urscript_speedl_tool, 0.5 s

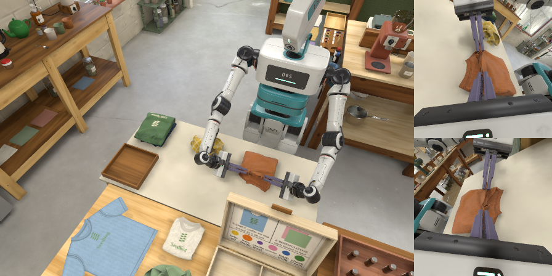R 197 1161 752, 85 52 6, -30 58 -76, 5. L 309 1161 706, -57 52 63, 30 -59 75, 5. Base. Camera 2018, 0 76 64, 100 0 0

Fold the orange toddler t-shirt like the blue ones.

speedl(in_tool([-0.001, 0.001, -0.001, 0.01, -0.01, 0.01]), a=5) # right
rq_move(246) # right
speedl(in_tool([-0.001, -0.001, 0.001, -0.01, -0.01, -0.01]), a=5) # left
rq_move(245) # left
set_base([0.000, 0.000, 0.000])
